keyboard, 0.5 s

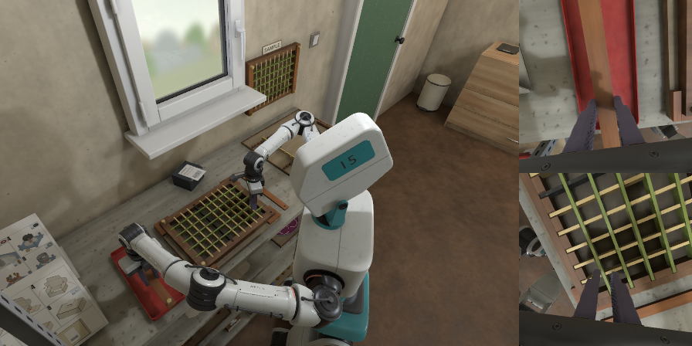R -4 1045 882, 0 100 0, -25 0 97, 18. L -359 1036 527, 0 100 0, 71 1 71, 29. Base. Camera 1147, 2 69 72, 100 -2 0

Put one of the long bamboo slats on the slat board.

R> a33 f2 s40 q20 L> x29
